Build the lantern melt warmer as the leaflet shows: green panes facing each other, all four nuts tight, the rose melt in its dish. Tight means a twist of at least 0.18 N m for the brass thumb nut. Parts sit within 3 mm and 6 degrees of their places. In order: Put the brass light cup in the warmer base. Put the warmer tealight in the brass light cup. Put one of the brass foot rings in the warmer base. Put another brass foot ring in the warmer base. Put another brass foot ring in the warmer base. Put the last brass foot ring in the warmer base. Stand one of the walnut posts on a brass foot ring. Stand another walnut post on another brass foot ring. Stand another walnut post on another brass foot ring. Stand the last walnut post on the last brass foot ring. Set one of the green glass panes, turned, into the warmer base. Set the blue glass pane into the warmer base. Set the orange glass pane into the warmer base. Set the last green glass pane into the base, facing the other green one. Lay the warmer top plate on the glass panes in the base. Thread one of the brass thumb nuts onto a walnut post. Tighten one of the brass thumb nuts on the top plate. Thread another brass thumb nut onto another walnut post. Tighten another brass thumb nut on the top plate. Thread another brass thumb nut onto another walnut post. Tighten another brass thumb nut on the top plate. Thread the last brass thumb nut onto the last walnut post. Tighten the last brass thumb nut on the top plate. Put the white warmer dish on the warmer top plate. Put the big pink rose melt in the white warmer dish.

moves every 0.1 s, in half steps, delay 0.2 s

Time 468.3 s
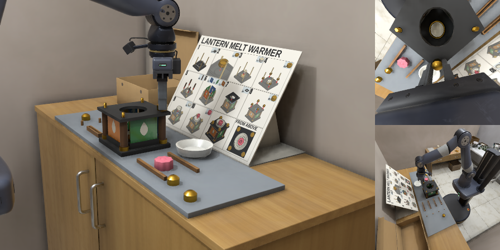C517 R486576538499600501493499600025e416479508

R498500499500550500500
R498500499500582500500
R498500499500604500500
R498500499500614500500
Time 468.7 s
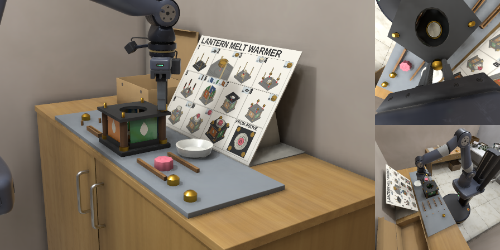C517 R486576538499600500518500598025e416479508

R500500500500614500500
R500500500500614500500
R500500500500614500500
R500500500500614500500
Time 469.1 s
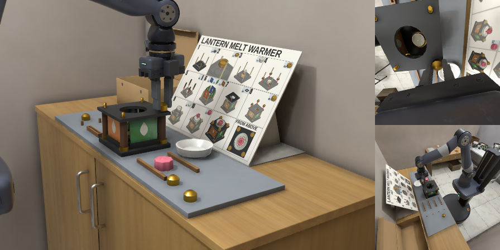C517 R486576538499600500586501551025e416479508

R500500500500616500500
R500500500500616500500
R500500500500616500500
R500500500500616500500
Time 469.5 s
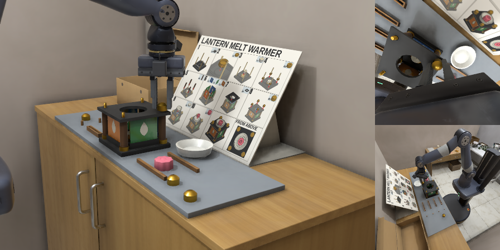C517 R486576538499600500595501468025e416479508

R500500500501614498500
R500500500501614498500
R500500500500616500500
R501500498500614500500
